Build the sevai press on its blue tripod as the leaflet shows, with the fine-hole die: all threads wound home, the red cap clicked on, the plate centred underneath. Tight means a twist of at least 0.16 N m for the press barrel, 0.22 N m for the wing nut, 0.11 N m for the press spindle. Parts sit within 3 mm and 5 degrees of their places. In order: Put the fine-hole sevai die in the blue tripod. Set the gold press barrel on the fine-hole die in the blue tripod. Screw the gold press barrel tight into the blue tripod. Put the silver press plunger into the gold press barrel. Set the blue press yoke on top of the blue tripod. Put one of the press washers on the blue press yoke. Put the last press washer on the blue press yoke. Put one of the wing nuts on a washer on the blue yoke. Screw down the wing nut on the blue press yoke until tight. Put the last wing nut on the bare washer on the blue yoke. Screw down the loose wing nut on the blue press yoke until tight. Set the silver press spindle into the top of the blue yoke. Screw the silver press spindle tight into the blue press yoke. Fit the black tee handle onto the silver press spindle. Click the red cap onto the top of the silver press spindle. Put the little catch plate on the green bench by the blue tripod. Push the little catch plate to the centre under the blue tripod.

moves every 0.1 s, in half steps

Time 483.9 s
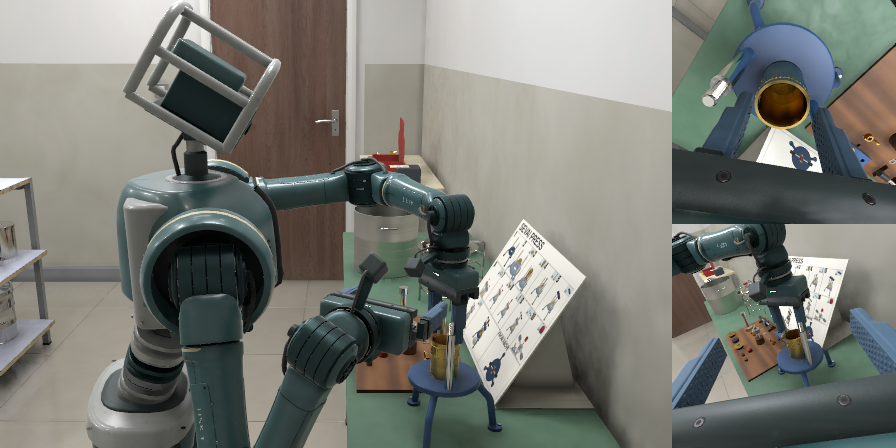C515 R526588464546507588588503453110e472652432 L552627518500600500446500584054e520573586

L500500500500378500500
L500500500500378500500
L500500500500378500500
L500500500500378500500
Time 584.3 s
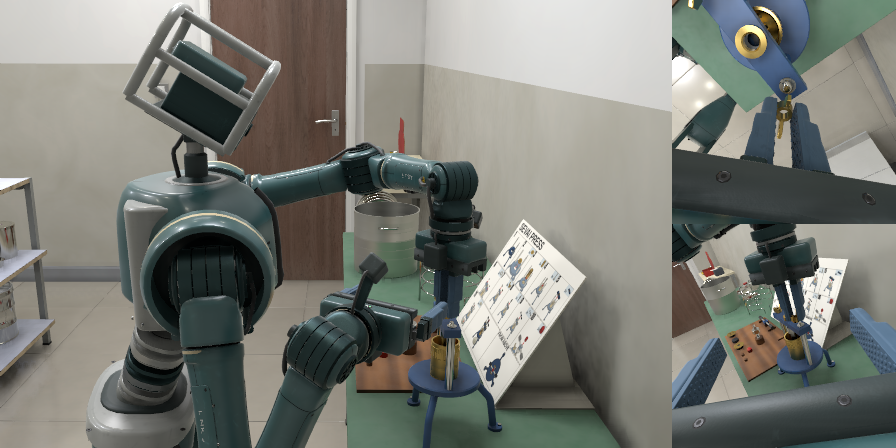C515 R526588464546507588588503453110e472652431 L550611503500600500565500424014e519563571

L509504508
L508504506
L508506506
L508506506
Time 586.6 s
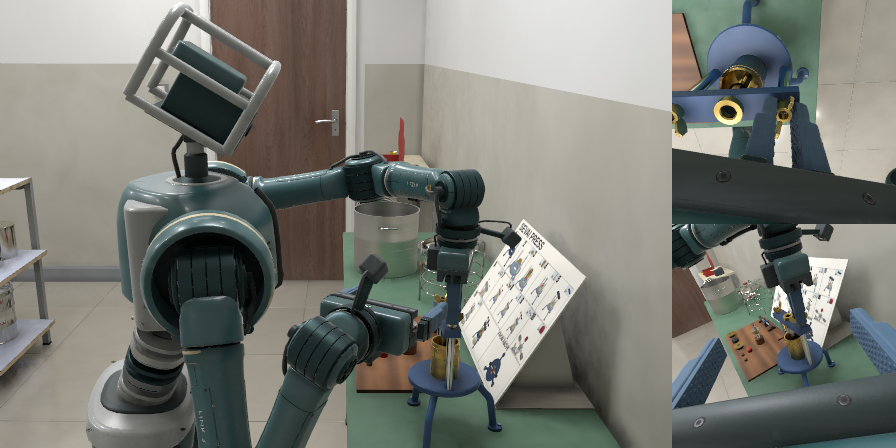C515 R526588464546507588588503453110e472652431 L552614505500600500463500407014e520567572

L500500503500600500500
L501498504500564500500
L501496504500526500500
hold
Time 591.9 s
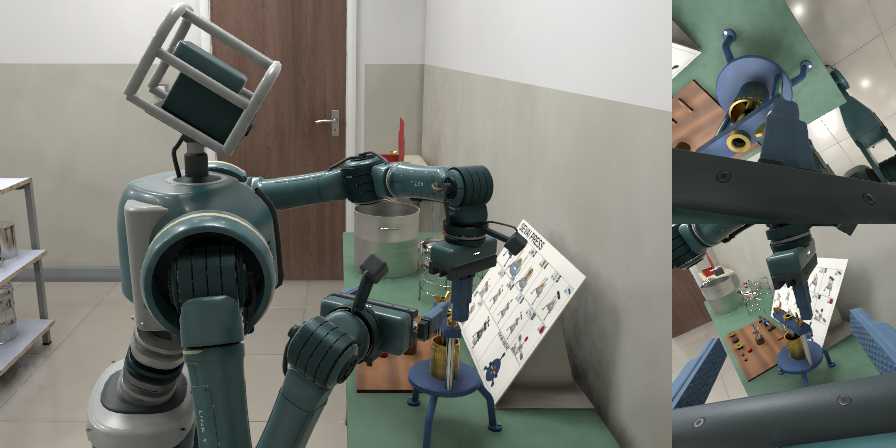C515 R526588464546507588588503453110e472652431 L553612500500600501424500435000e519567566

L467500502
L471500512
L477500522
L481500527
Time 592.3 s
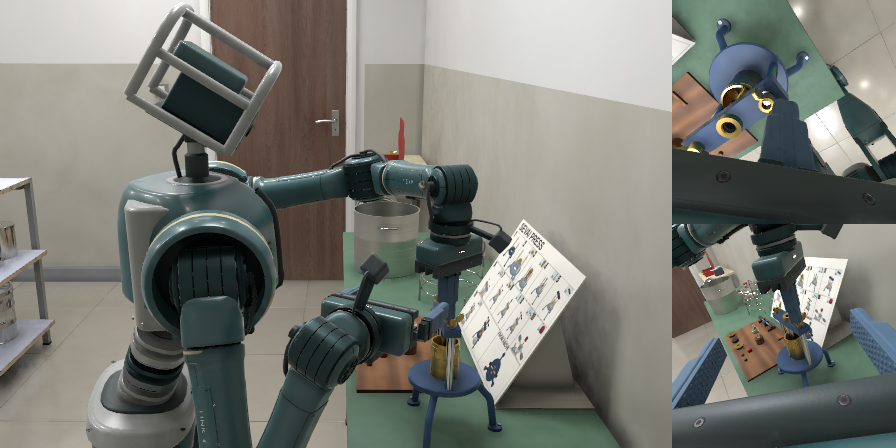C515 R527589464546507588588503453110e472652431 L549612502501600500424500435000e519567571

L488500532
L493500538
L511500535
L522502526
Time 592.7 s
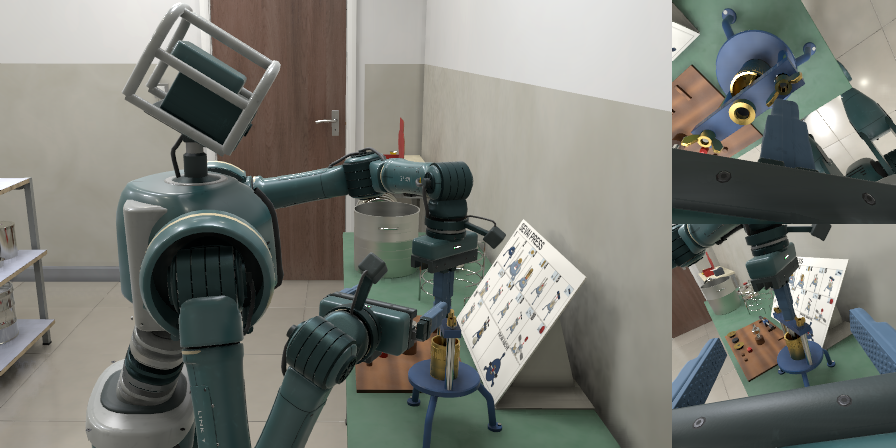C515 R526588464546507588588503453110e472652431 L548611508500600499423499436000e520567577

L520502520
hold
hold
hold
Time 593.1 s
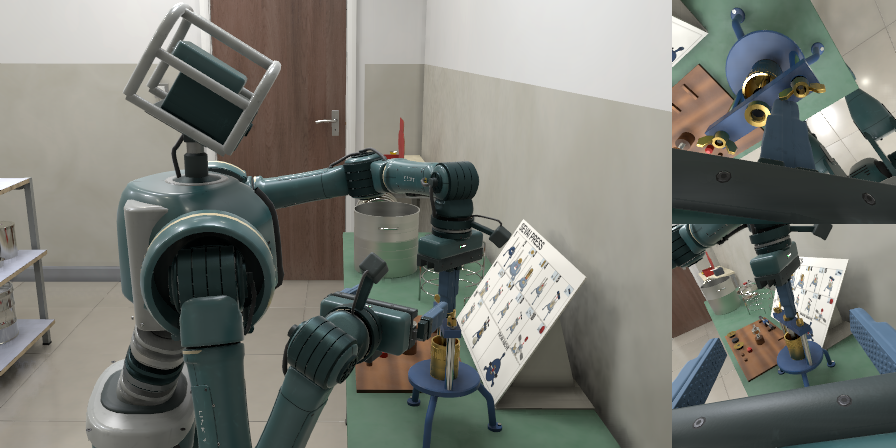C515 R526588464546507588588503453110e472652431 L551612510499600500424500435000e520567578

hold
hold
L513500500
L526500499
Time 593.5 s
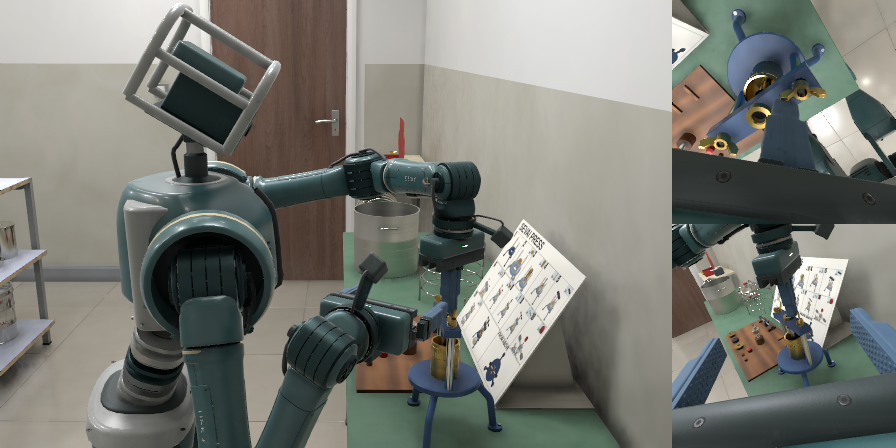C515 R526588464546507588588503453110e472652431 L552612510499600500424500435000e520567577

L532500494
L528502484
L520502475
L514500470
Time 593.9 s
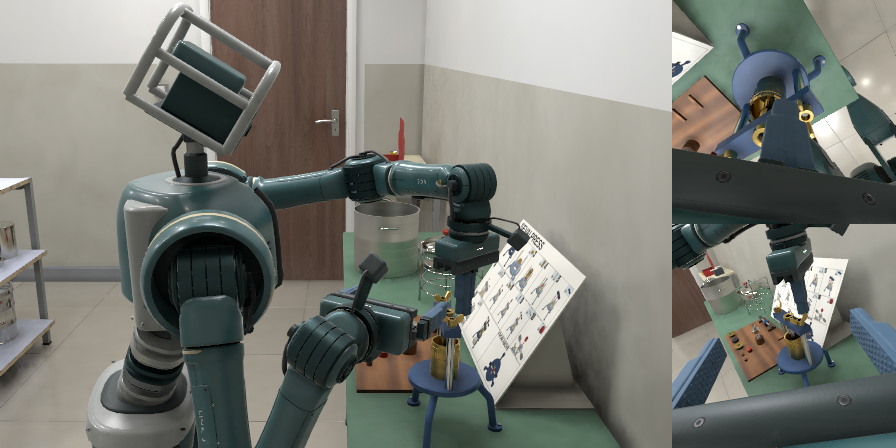C515 R526588464546507588588503453110e472652431 L557612506499600500424500435000e520567571

L502500469
L492500470
L482500473499500498500
L475500477
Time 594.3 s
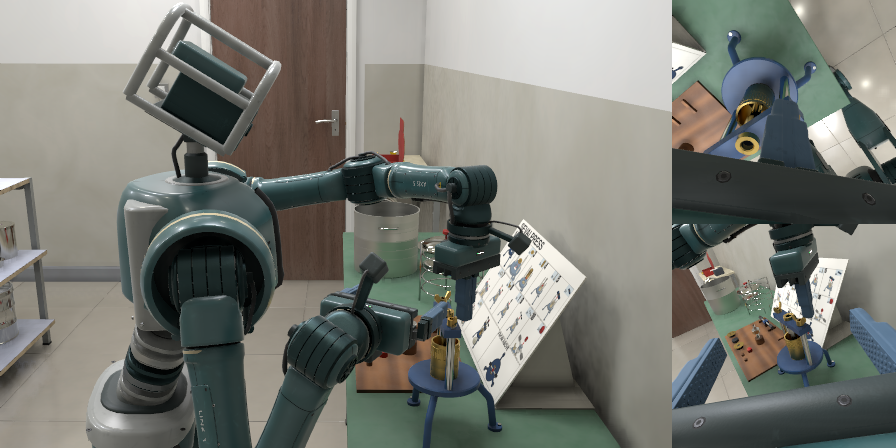C515 R527588464546507588588503453110e472652431 L555612501500600500424500435000e519567566

L469500485
L466500497
L471500512
L473500521
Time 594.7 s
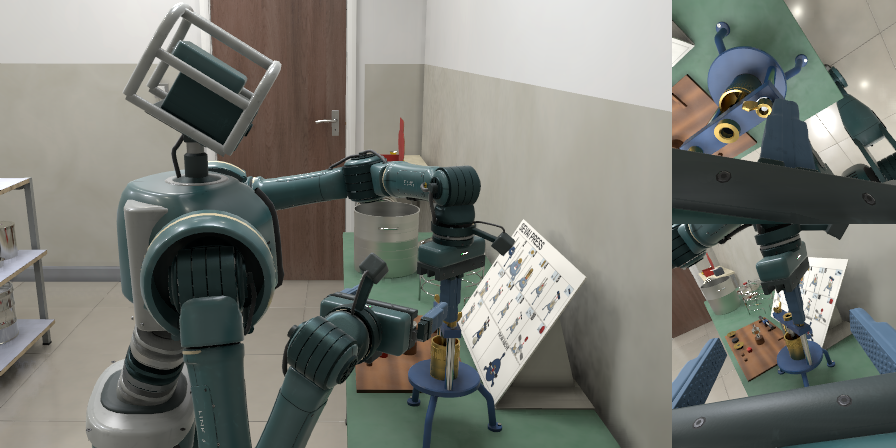C515 R526588464546507588588503453110e472652431 L549612501501600500424500435000e519567569

L481500527
L485500531
L493500535
L507500533
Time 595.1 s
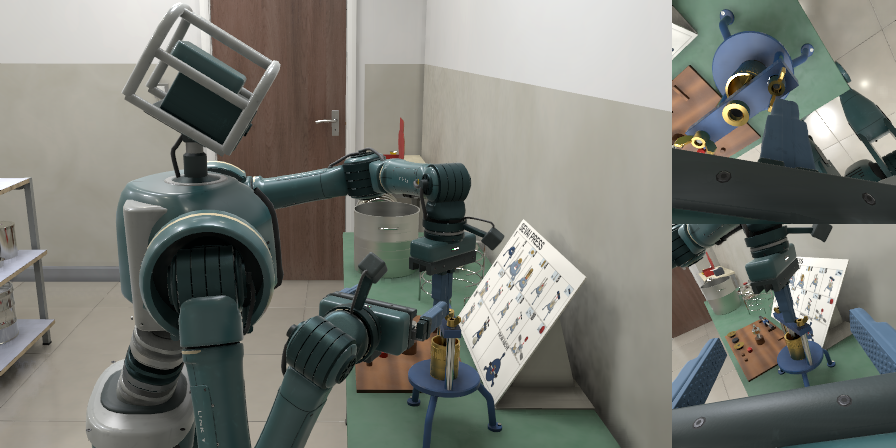C515 R526588464546507588588502453110e472652431 L548612507500600499424500436000e520567576

L522502526
L528502523
L535502520
L542502512
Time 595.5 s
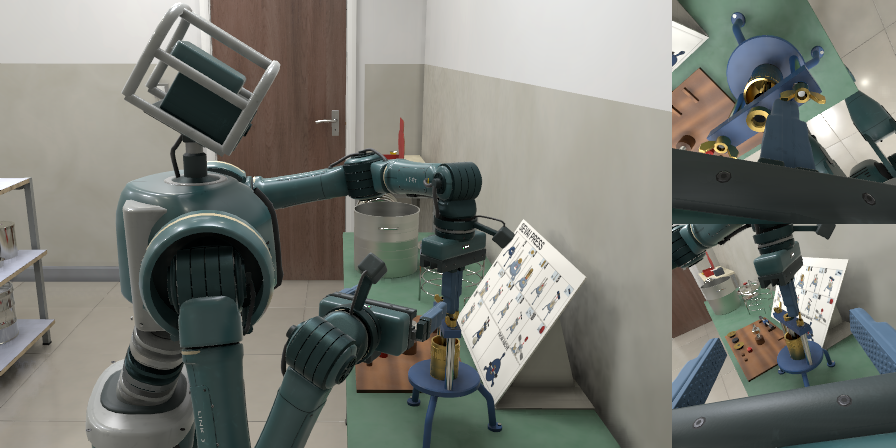C515 R526588464546507588588503453110e472652431 L553612510499600499424499435000e520568577

L533502490
L523500478
L515500471
L507500468
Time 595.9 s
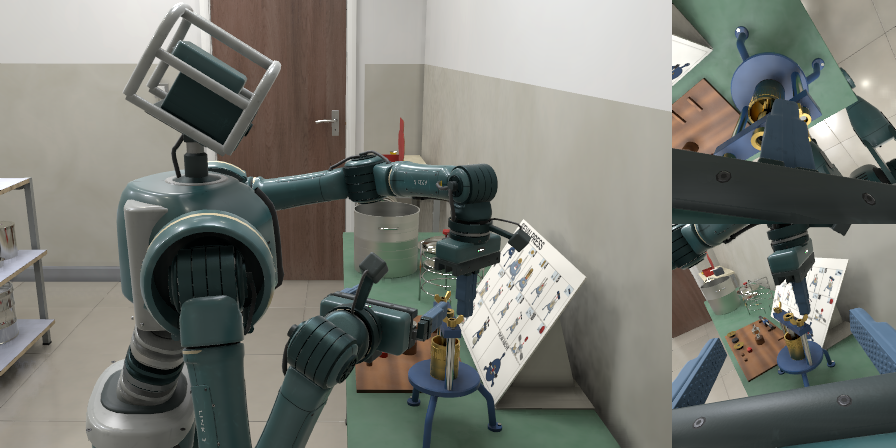C515 R526588464546507588588503453110e472652431 L557612505499600500424500435000e520568570

L495500467
L485500470
L478500477
L470500483
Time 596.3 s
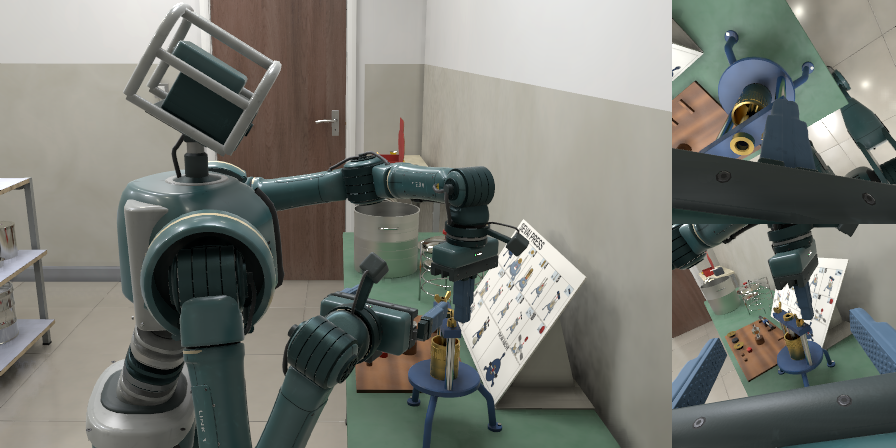C515 R527588464546507588588503453110e472652431 L554612500500600500424500435000e519567566

L466500495
L468500506
L472500516
L478500524
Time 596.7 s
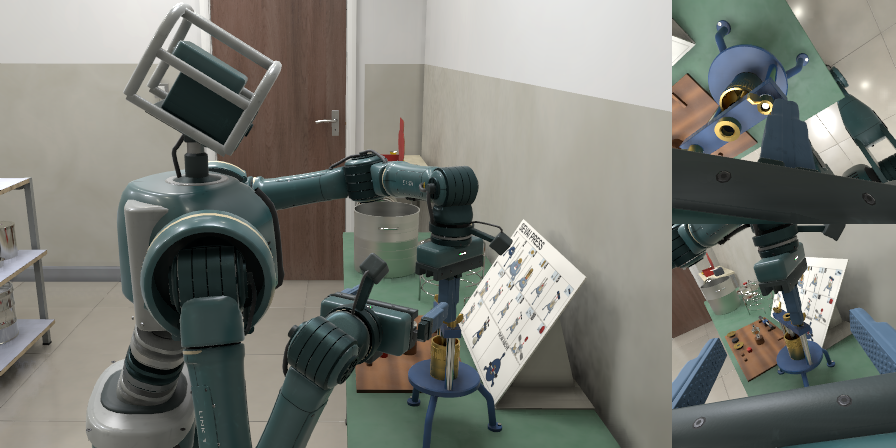C515 R527588464546507588588503453110e472652431 L549612502501600500424501435000e519567570

L483500530
L488500532
L488496526
L498490510
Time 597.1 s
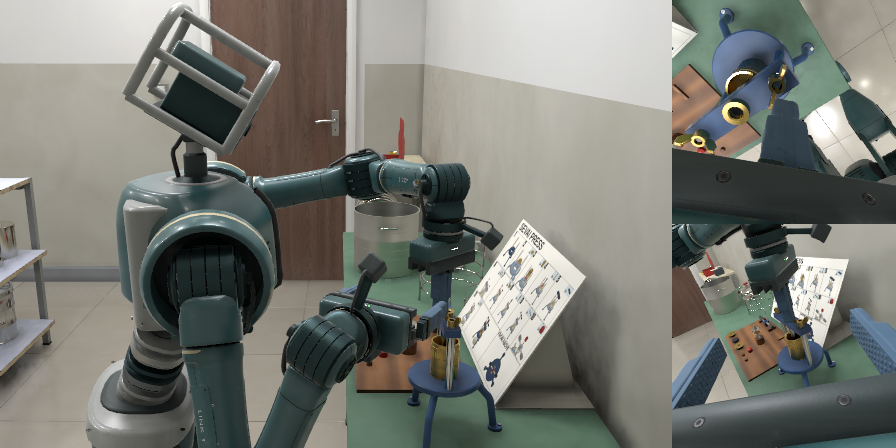C515 R526588464546507588588502453110e472652431 L547612507500600499424500435000e520567576

L503486500
L503482497500500500526
L509486498500500500500
L519490497
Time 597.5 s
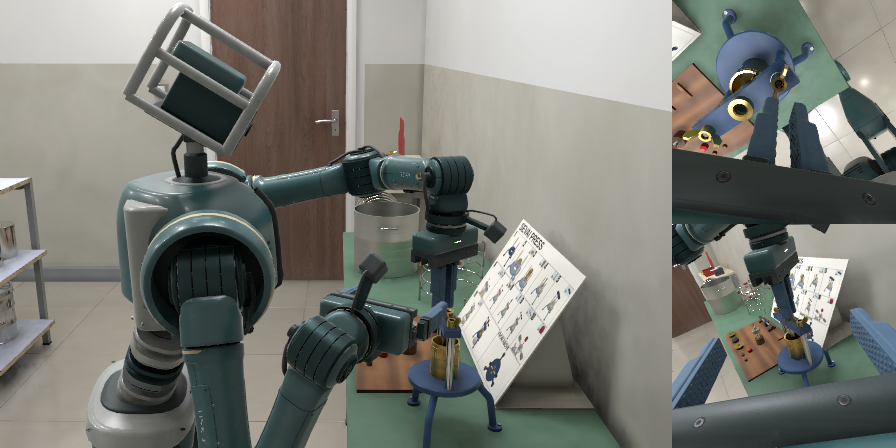C515 R526588464546507588588503453110e472652431 L548609506500600500424500435017e519566575

L525496495
L523500493
L513502494
hold
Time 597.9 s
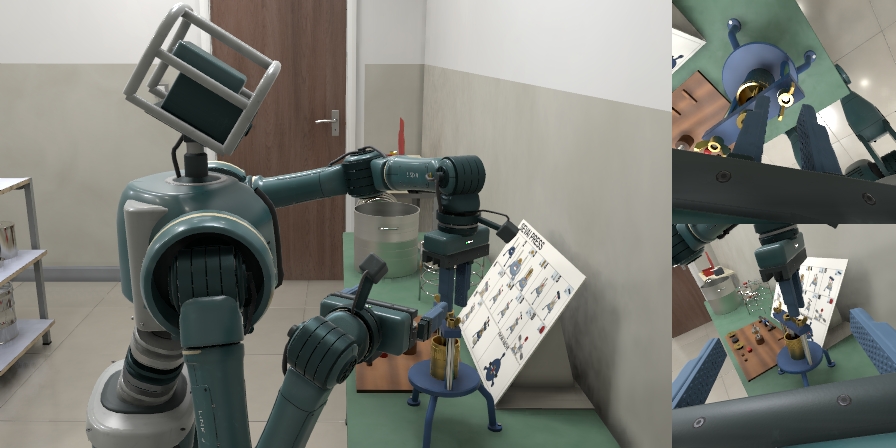C515 R526588464546507588588503453110e472652431 L552609505500600500424500435026e519565572

hold
hold
L500514497500510500500
L500526497500520500500
L499532498500518500500
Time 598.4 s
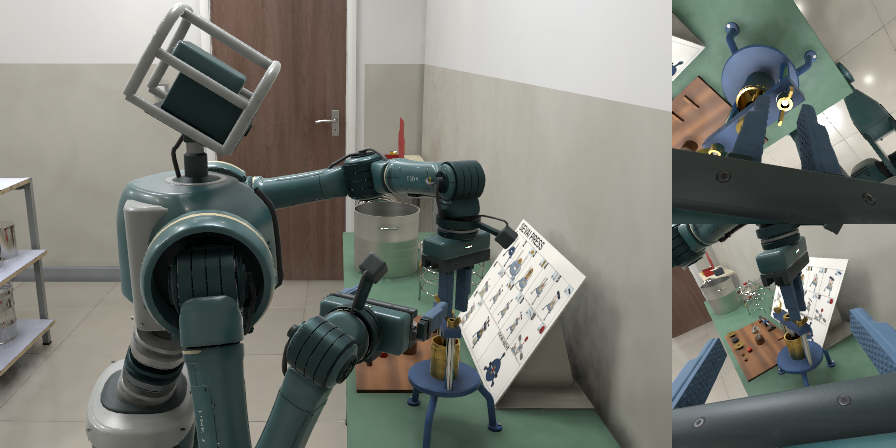C515 R526588464546507588588503453110e472652431 L552611505500600500419500441026e519567572

L499528498500510500500
L499518498
hold
L500500500
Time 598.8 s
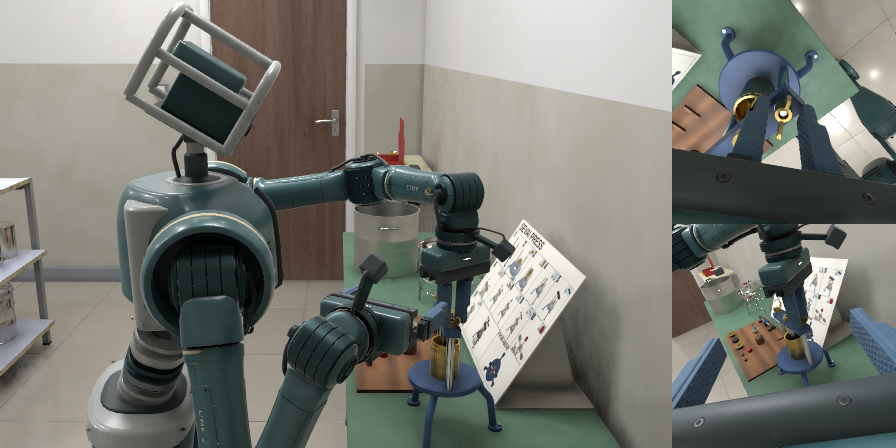C515 R526588464546507588588503453110e472652431 L552615504500600500417500444026e520569572

L500498500500500500474
hold
L500500500
hold
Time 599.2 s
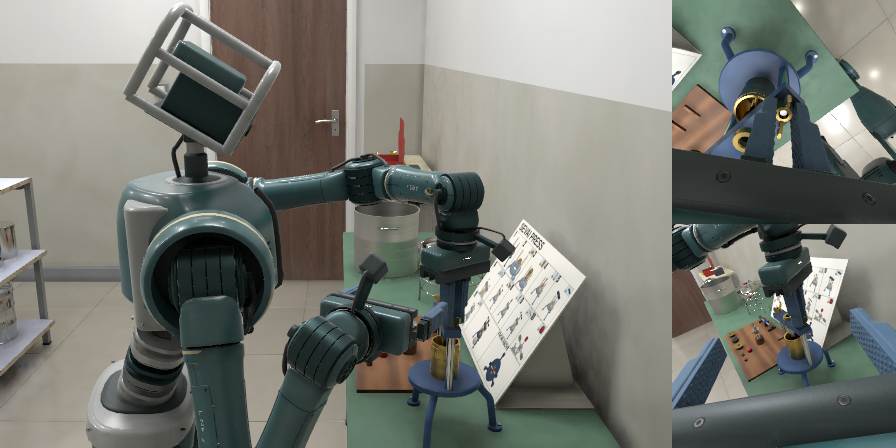C515 R526588464546507588588503453110e472652431 L552615504500600500417500444014e520569572

hold
hold
L500500500500542500500
L500500500500586500500
L501500502500606500500
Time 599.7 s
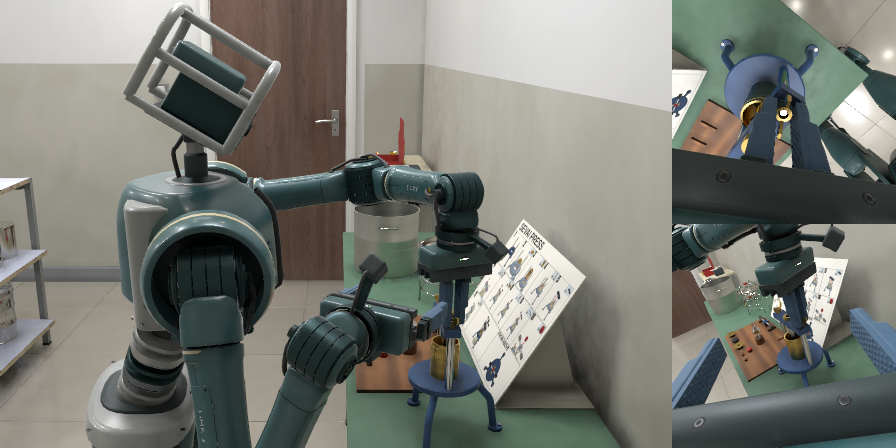C515 R526588464546507588588503453110e472652431 L552615504500600500404500471014e520569572

L501500502500606500500
L501500502500606500500
L503500500500602500500
L503500500500582500500
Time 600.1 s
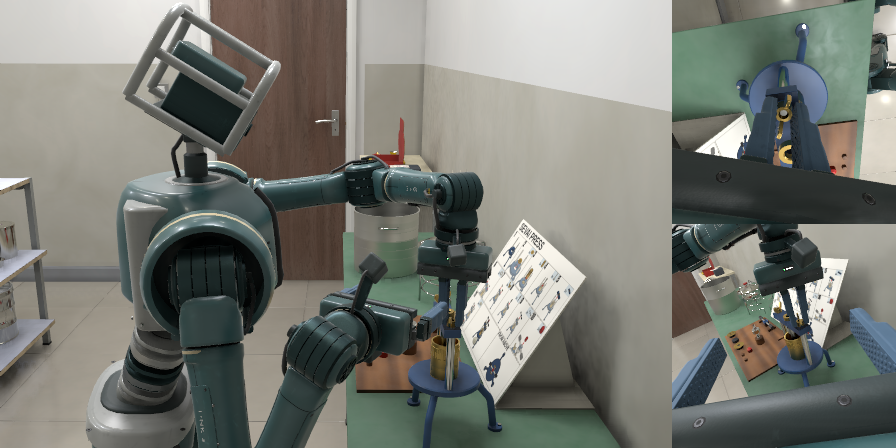C515 R526588464546507588588503453110e472652431 L552615504500600500411500546014e520570572

L504500502500558500500
L504500502500546500500
L504500502499544498500
L506500500499544498500
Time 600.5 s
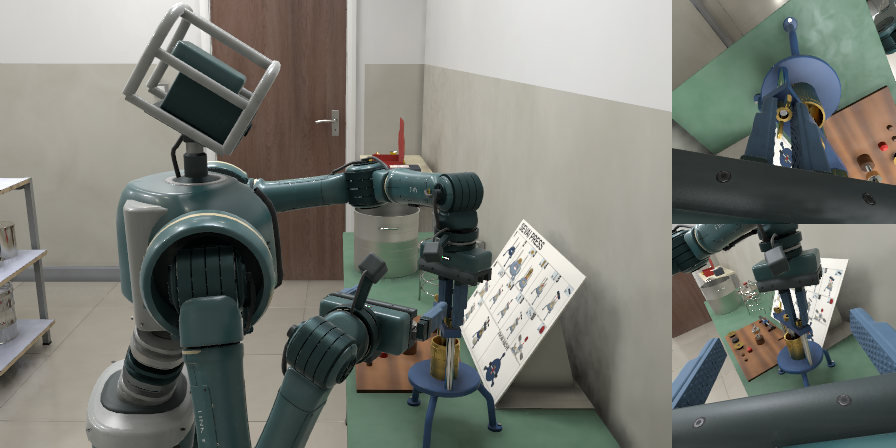C515 R526588464546507588588503453110e472652431 L551615504500600500435500576014e520571572

L506500500500546500500
L504500499500546500500
L504500499499544498500
L503500497499544498500
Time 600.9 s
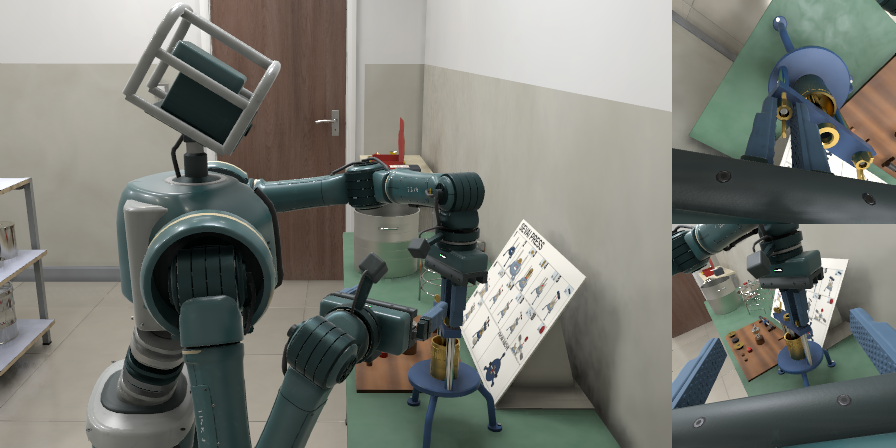C515 R526588464546507588588503453110e472652431 L552615505499600500463499593014e520571572

L502502499499544498500
L502502499499544498500
L502502499500546500500
L502502499500546500500
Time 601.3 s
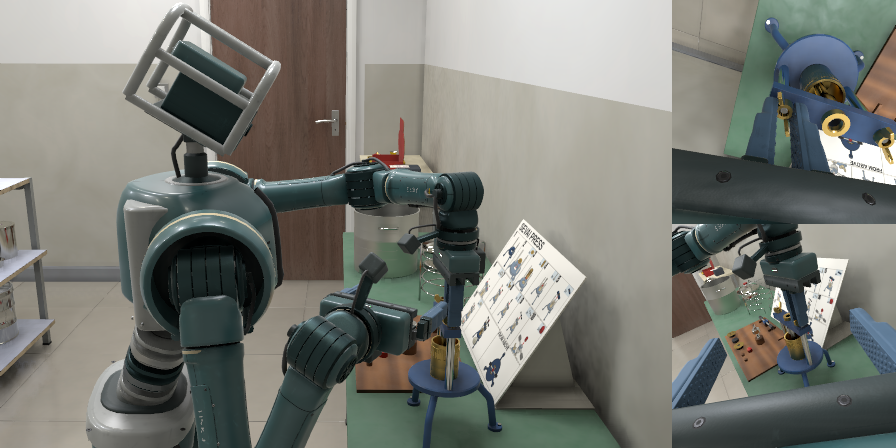C515 R526588464546507588588502453110e472652431 L552615505500600500495500600013e520571572

L502502499500546500500
L502502499500546500500
L502502499500544500500
L502502499500534500500
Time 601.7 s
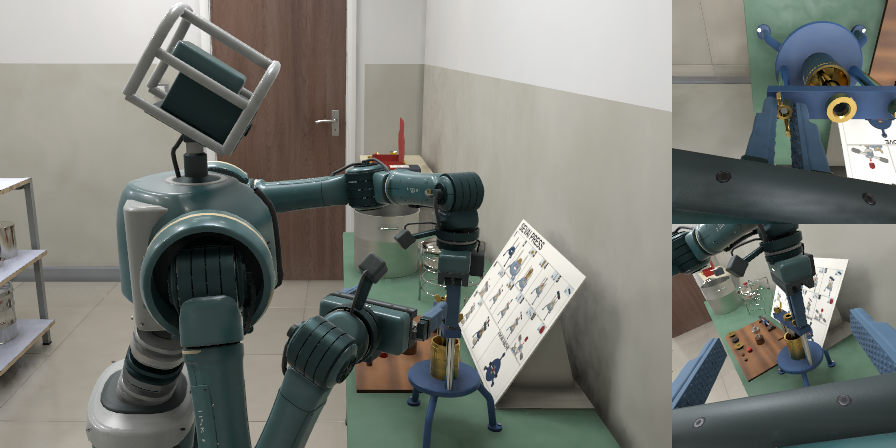C515 R526588464546507588588502453110e472652431 L552615505500600500526500596013e520572572

L502502499500522500500
L502502499500518500500
L500500500500496500500
hold
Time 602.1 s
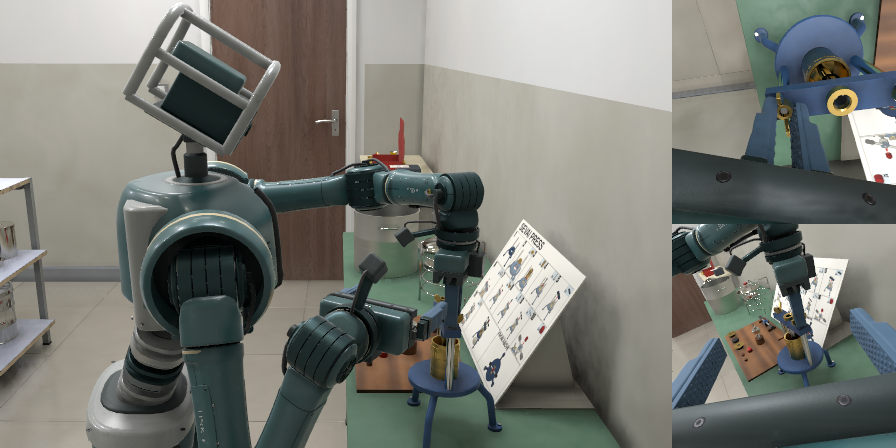C515 R526588464546507588588503453110e472652431 L552615505500600500535500594014e520572572

hold
hold
hold
L500500500500498500515
L500500500500498500513
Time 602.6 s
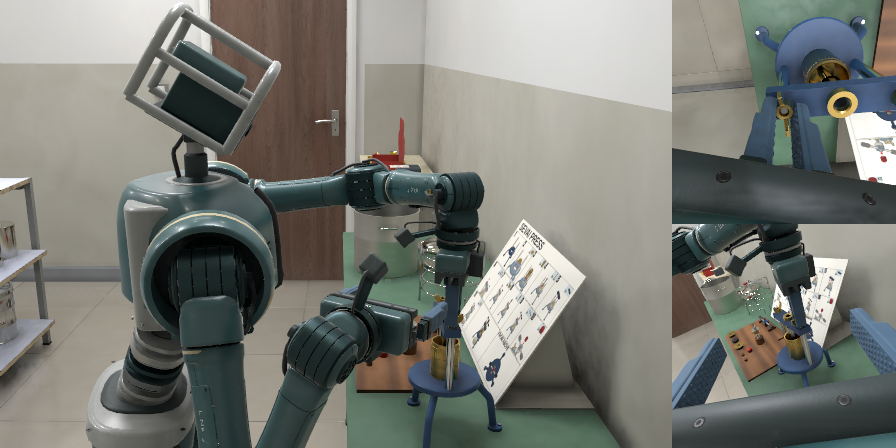C515 R526588464546507588588503453110e472652431 L552615505500600500532500595019e520572572

L500500500500500500500
hold
hold
hold
L500476500
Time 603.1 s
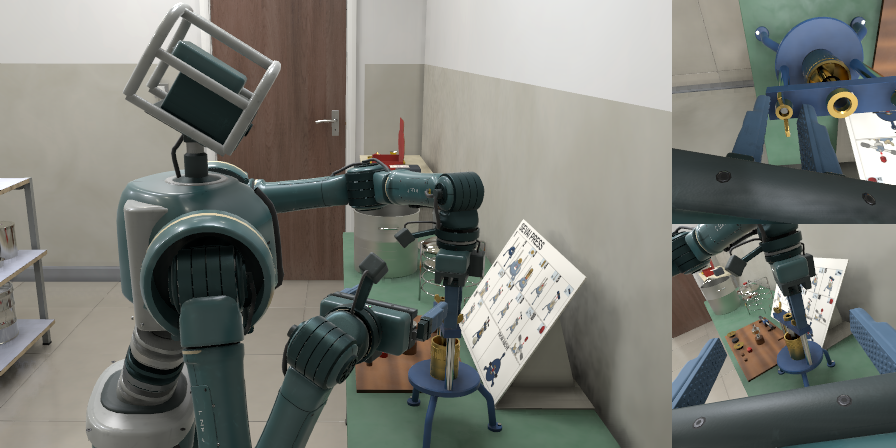C515 R526588464546507588588503453110e472652431 L552615505500600500532500595026e520572572

L500454503500496500518
L499448514499472496500
L499460530498448491500
L501478541494428490500
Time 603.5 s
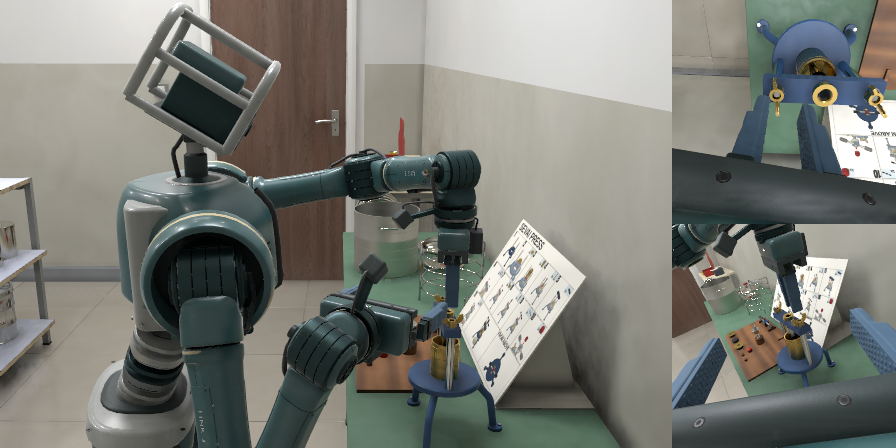C515 R526588464546507588588503453110e472652431 L552606508503600500513500599026e520567575

L499492545491420489500
L499498548491416489500
L499498548489416491500
L501500547487416490500
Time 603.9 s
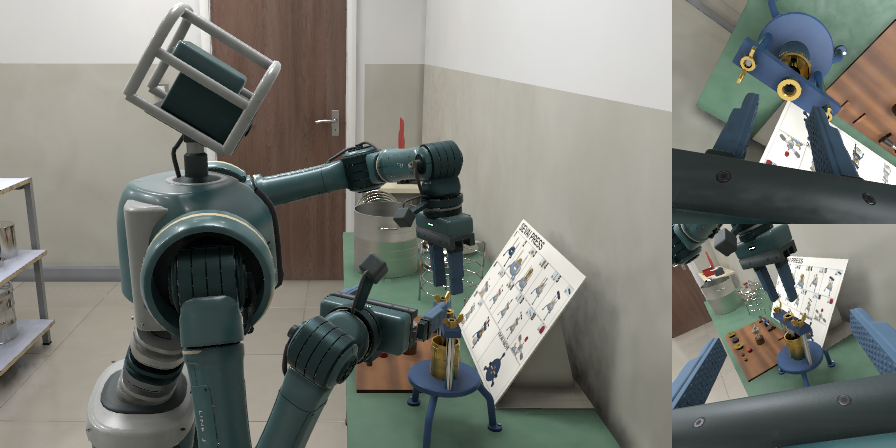C515 R526588464546507588588503453110e472652431 L552605518512599497456508589044e518565588

L501500547484416490500
L498498547482416492500
L499498548479416491500
L499500548478418493500
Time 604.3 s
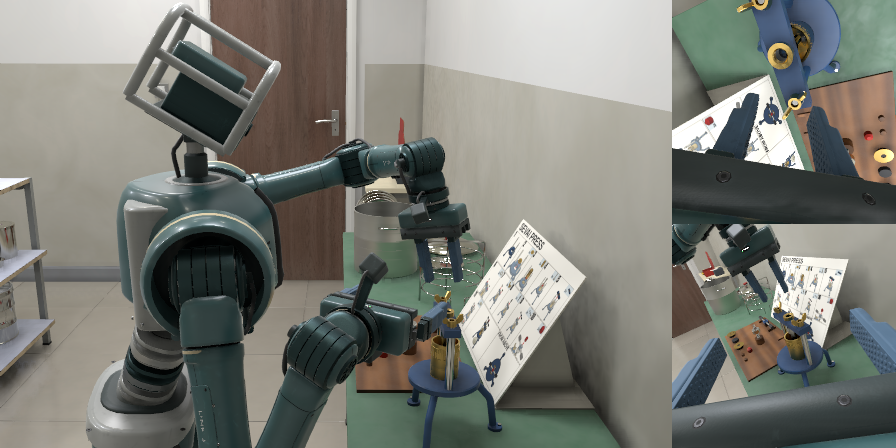C515 R526588464546507588588503453110e472652431 L552604528522597494414522546044e515566601

L499502548478418495500
L498504547476418497500
L498506547475418498500
L498510549474418501500
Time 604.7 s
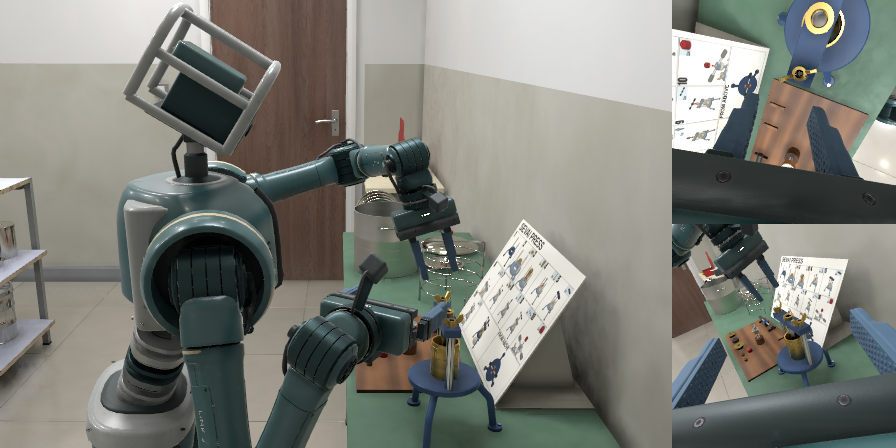C515 R526588464546507588588503453110e472652431 L551605538529595492405528485044e511568612

L498512549474418504500
L496514548473418505500
L496518548474418506500
L495522549475420508500
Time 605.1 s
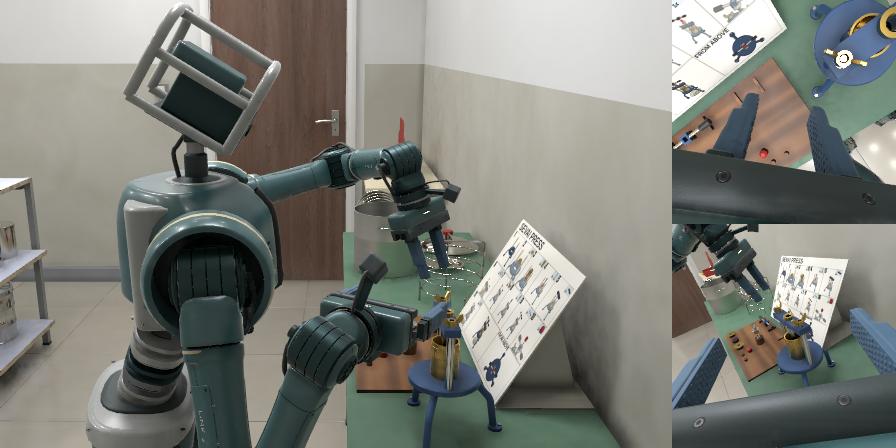C515 R526588464546507588588503453110e472652431 L550608548531595492431516430044e506571621

L495524549477420510500
L495526549476418512500
L495528549478418514500
L492532549480418514500
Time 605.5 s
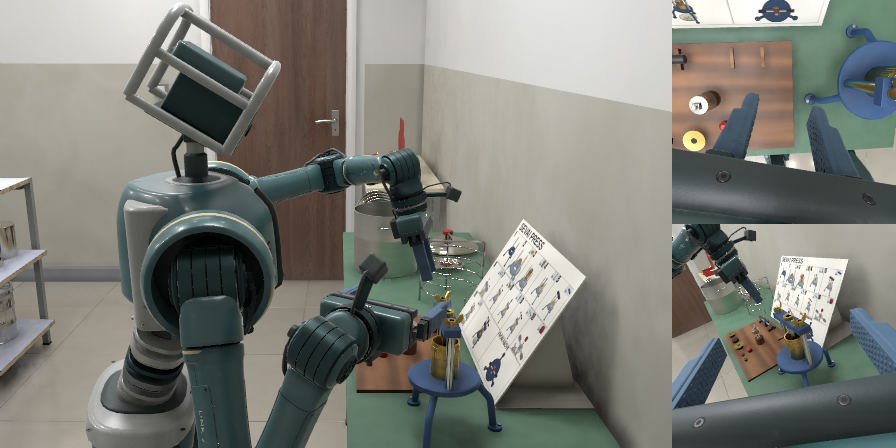C515 R526588464546507588588503453110e472652431 L549614558528596492482498402044e500576628

L492536549482418516500
L492538549483418517500
L493538551486418517500e477512522
L493538551487416516500
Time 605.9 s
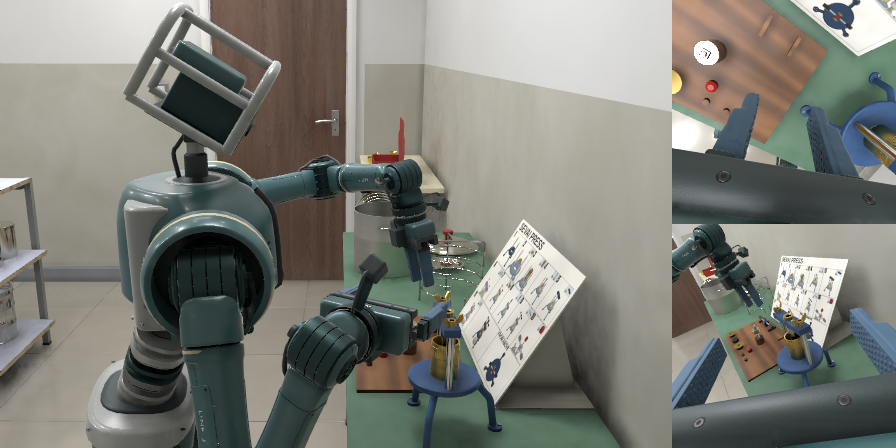C515 R526588464546507588588503453110e472652431 L548621569520598495541487410044e495580633

L493538548490416516500
L492540549492418518500
L492540549493416516500
L492538549496416514500
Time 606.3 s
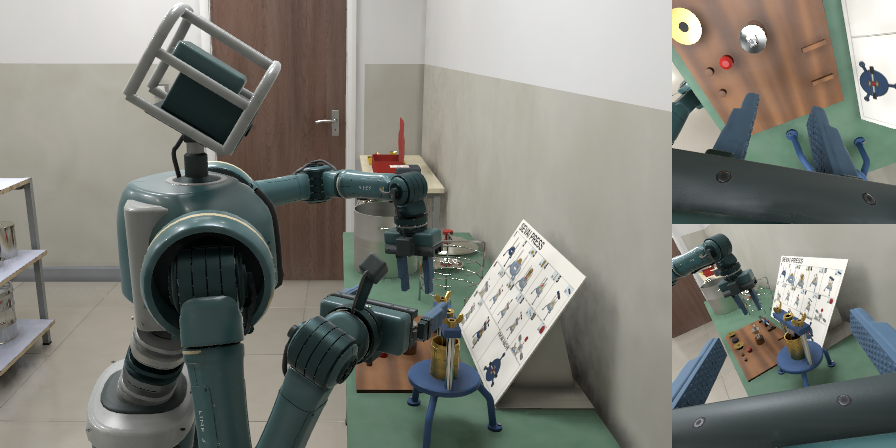C515 R526588464546507588588503453110e472652431 L546630579510599497587490451044e491583637

L492538549499418514500
L494538545500424513500
L493540538501434510500
L495540525501454507500
